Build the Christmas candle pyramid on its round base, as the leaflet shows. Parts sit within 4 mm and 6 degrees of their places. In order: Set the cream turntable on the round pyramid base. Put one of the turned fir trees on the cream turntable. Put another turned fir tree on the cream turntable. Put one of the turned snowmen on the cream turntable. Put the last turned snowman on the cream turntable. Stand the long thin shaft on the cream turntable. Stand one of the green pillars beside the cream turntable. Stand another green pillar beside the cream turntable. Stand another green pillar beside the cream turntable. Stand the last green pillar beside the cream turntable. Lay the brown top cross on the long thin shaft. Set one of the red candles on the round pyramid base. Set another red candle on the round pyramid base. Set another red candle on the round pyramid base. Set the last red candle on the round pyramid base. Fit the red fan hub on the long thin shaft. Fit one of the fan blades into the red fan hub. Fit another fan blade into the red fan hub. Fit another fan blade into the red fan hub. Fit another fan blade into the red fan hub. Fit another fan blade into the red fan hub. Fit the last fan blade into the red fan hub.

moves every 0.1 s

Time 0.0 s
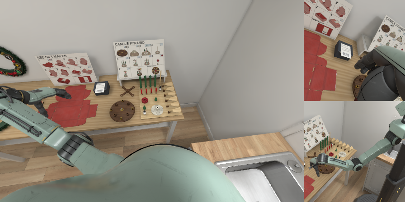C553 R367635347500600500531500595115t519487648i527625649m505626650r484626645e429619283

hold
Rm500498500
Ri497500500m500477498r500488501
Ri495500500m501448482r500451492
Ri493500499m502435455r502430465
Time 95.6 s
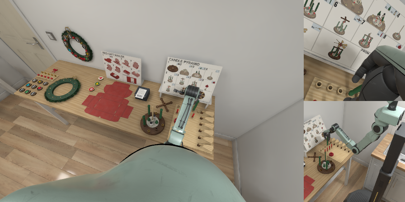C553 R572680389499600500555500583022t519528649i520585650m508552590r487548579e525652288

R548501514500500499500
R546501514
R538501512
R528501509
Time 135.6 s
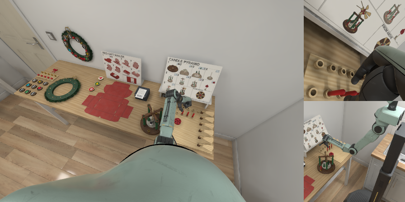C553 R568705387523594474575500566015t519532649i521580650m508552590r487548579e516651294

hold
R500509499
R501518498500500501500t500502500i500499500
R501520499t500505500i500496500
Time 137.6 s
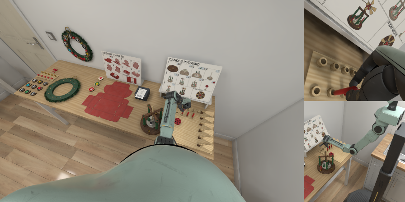C553 R569709386522594474575500566000t519543648i522568650m508552582r487549573e516651294

Rm500500496r500501497
R498500500
R487498500500503499500m500501497r500501497
R474497500500507499500
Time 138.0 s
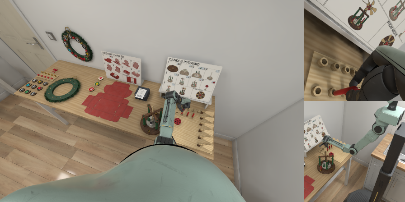C553 R566709387522594474576500565000t519543648i522568650m508553578r487550570e515651294

R461496501501510499500
R453495501501512499500m500501499r500502499
R449495501500514499500
R448495502500514499500
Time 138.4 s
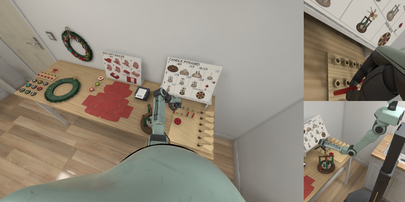C553 R547707387519594472586498550000t519543648i522568650m508554576r487552568e508649298

R448495502500514499500
R448495501500514499500
R448497501500513499500
R451498501500513499500
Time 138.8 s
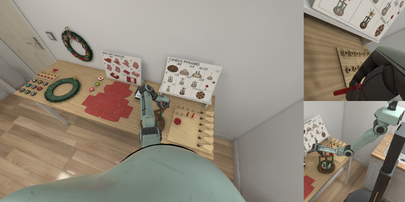C553 R524705387515594470595495532000t519543648i522568650m508554576r487552568e498644306

R460501500500511499500
R472503500499508500500
R486503500
hold
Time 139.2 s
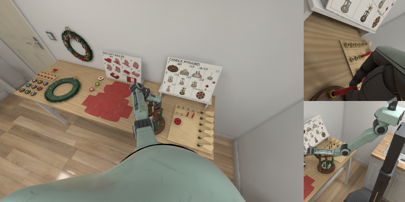C553 R511706387513594467598493520000t519543648i522568650m508554576r487552568e491638313

hold
hold
R500500500500500500500
R500500499501500499500
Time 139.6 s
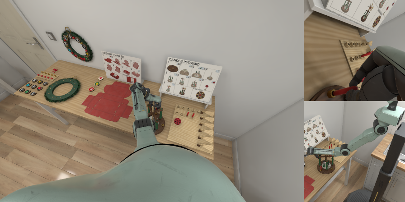C553 R511706387513594467598494520000t519543648i522568650m508554576r487552568e491638313

hold
R501501499501500499500
R501502499
R500503499
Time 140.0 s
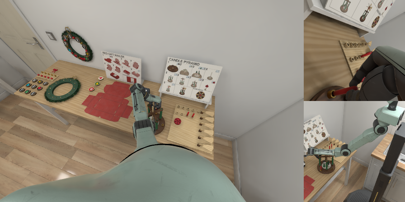C553 R511706387514594469598492520000t519543648i522568650m508554576r487552568e491638312

R500502500t503514496
R500502501
R500503500
R500504500
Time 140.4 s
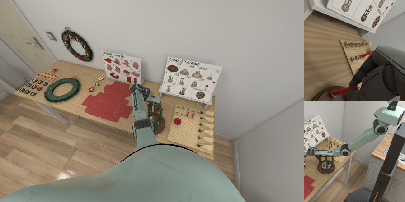C553 R511708387514594469598492520000t519543648i522568650m508554576r487552568e491638312

R500504500
R500505500
R500506500
R500506500
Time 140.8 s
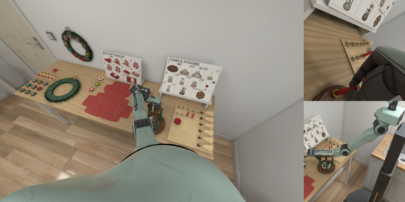C553 R511709387514594469598492520000t519543648i522568650m508554576r487552568e491637313

R500506499
R500507499
R500508499
hold
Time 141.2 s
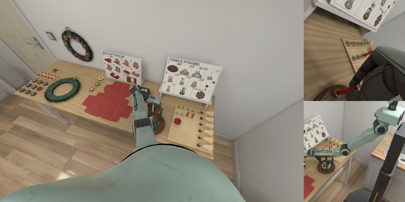C553 R511711387514594469598492520000t519543648i522568650m508554576r487552568e491637313

hold
R501503500
Rt505514496
Rt504511497i502490497
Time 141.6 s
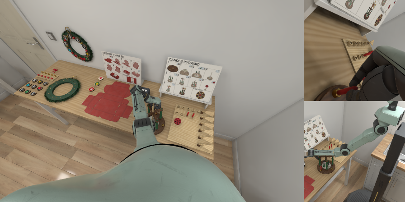C553 R511711387514594469598492520000t519543648i522568650m508554576r487552568e491637314

R500502500t501504499i500497499
Rt500499500i500501500
hold
Rt500499500
Rt500499500i500501500
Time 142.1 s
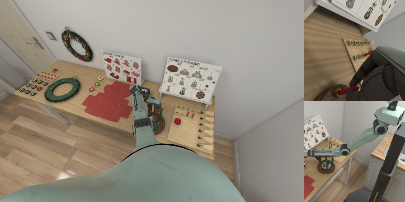C553 R511711387514594469598492520002t518541648i522570650m508554576r487552568e491637313

Rt500497500i499503500
Rt501493500i499508500m500499503r500498503
R500498500t501493500m500499504r500497507
R500492500m500498509r500497508
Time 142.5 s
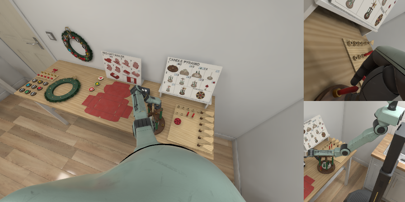C553 R511711387514594469598492520011t519535648i521577650m508553579r487549572e491637313

R500486500m500499505r500498507
R500481499r500499505
R502479499m500500503
R510482501502501501500r500500502
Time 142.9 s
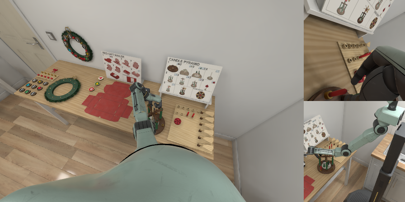C553 R512702387514594469598492520013t519534648i521579650m508552585r487548579e492639311

R521487502505501501500t500498500i499502500
R535493501508502502500m500500503
R546497500510503503500
R552500499512503504500m500500503
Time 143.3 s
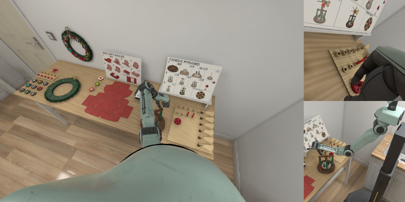C553 R528700388509598482599494516015t519532648i520581650m508552588r487548579e499645305

R553501498513503503500
R552503496513503503500
R552504494513502502500
R552504493513502502500
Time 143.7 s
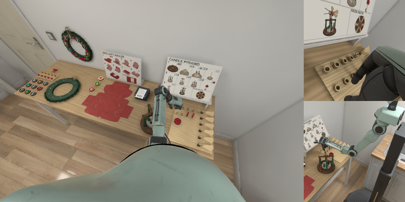C553 R551701387503600501599497511015t519532648i520581650m508552590r487548579e509651295

R552504491513503502500
R552505490513503502500
R551506489513503502500
R550506487513503502500
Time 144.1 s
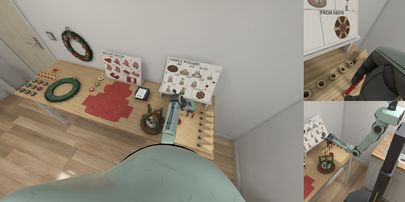C553 R574703383500598520600499506015t519532648i520581650m508552590r487548579e517655285

R548506486513503501500
R540506487511503501500
R530505490508502501500
R516503494504501500500
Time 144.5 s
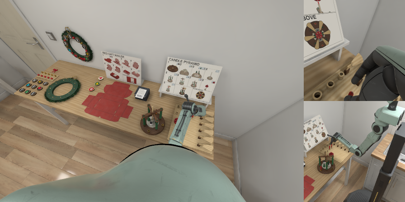C553 R590705379498594534600501503015t519532648i520581650m508552590r487548579e521657278

R505501498
hold
hold
hold
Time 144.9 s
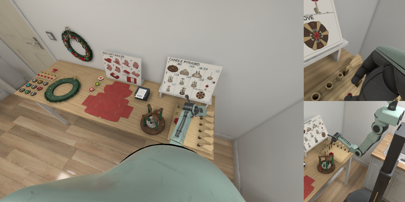C553 R590705378499594534600500503015t519532648i520581650m508552590r487548579e521657278

hold
R500509499
R499518498t500501500i500498500
R499521498t501504500i501494500
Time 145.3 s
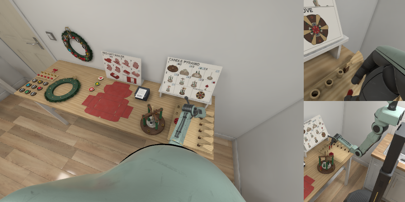C553 R590710378499594534600500503015t519532648i520580650m508552590r487548579e521657277

R500517499
R500510499t500504500i501494500
Rt500503500i501494500
Rt500503500
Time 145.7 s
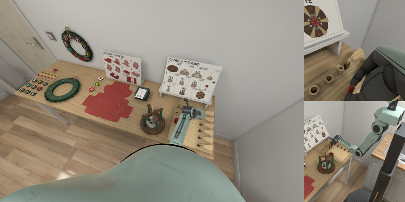C553 R590714378499594534600500503006t520537648i522572650m508552590r487548579e521658277

Rt500503500i500494500
Rt500503500i500495500
Rt500503500i501494500
Rt500499500i501498499
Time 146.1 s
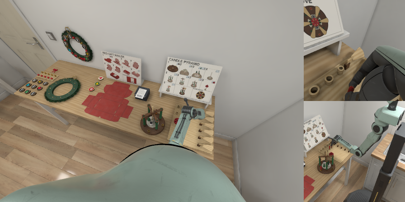C553 R590714378499594534600500503002t520539649i522567651m508552590r487548579e521658277

R500499500t500505499i501494498m500500499r500500499
R500496500t501511497i502489496m500500496r500500497
R500492501t501516495i502486495r500500496
R500489500m500500496
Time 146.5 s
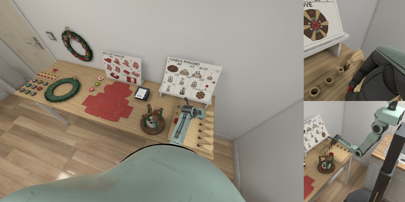C553 R590712378499594534600500503000t519541648i522566650m508552586r487548576e521658277

R500489500t502515496i502485495m500500496r500500497
R500493500m500500496r500500497
Rm500500496r500500497
Rm500500496r500501497
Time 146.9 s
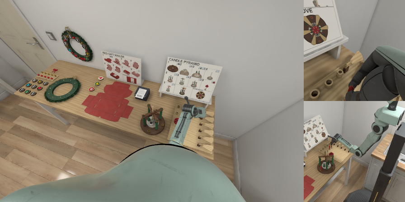C553 R590709378499594534600500503000t519541648i522566651m508552581r487548573e521658277

Rm500500496r500501497
R499500499
R489497493m500501497r500501497
R478493485
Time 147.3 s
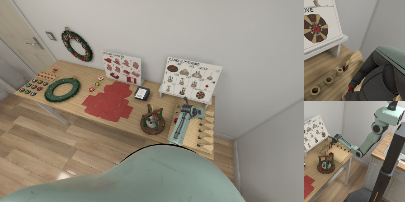C553 R586708376499594534600500503000t519541648i522566651m508553577r487550569e519658275

R467492478
R459493473501500500500t503514495m500501499r500502499
R456494471
R455494472
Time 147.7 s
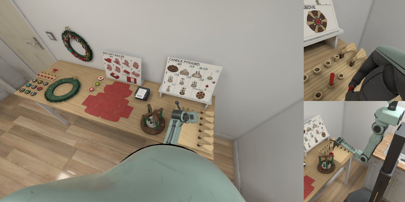C553 R569705364500594535600499502000t519541648i522566651m508554576r487552568e511662261

R455495473
R454495474
R453495475
R453495476
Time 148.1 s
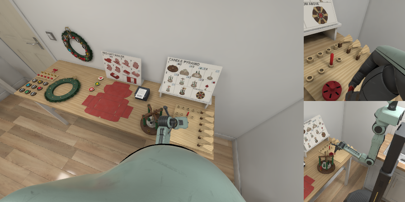C553 R549702353500594535600499502000t519541648i522566651m508554576r487552568e505664246

R452495477
R451495479
R451496481500499501500
R450497483
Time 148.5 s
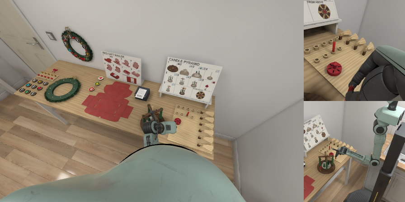C553 R527700344500594535600499503000t519541648i522566651m508554576r487552568e506663235

R448499487
R447501492500500502500t504514496
R449506499
R452511505
